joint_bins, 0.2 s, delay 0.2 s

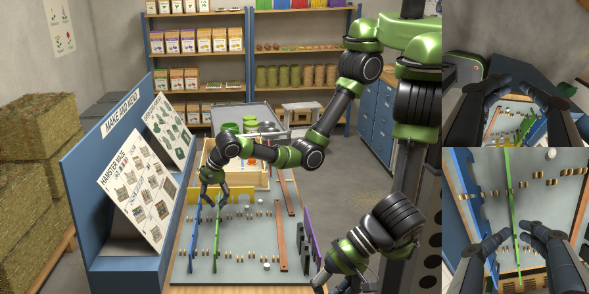R joints -24 29 86 -15 -84 -156, 623 0 998, -10 0 -100, -99 4 10, 12, tips 0 -15 145, 12 14 147, -12 14 147. L joints 61 8 130 40 -98 154, 370 525 1085, 23 -6 -97, 95 21 21, 12, tips 0 15 145, 12 -14 146, -12 -14 147. Torso joints 682. Base. Camera 579 1112 1710, 2 -91 -40, -100 0 -4

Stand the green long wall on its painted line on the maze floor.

127 126 123 127 135 131 24 128 128 128 128 128 128 128 128 128 128 128 128 128 128 128 25 128 128 128 128 128 128 128 128 128 128 128 128 128
